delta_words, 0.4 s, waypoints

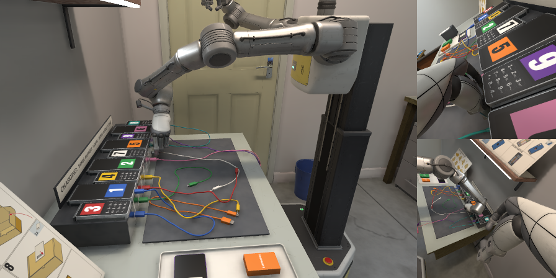R 24 -33 1288, 13 98 -12, -71 0 -70, 12, tips 16 31 122, 18 71 124, 7 47 80, -11 44 71. L -194 463 890, -9 99 -5, -22 3 98, 2, tips 18 -38 122, 20 -64 123, 7 -49 67, -11 -46 60. Base. Camera 487, 0 41 91, 100 0 0

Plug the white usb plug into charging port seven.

R left 1 cw 1 close 1t500499500i500499500m500500500r500500500 L left 10 near 2 tipaway 0 close 2t503477490i503522487m500500500r500501501 B500500500
